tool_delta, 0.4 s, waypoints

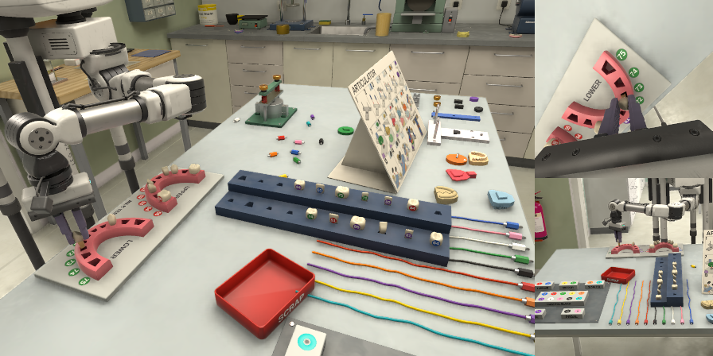R -407 455 562, 1 100 1, -87 2 -49, 16. Base. Camera 531, -3 52 86, 100 5 0

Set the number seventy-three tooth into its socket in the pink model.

R500501522500500500484
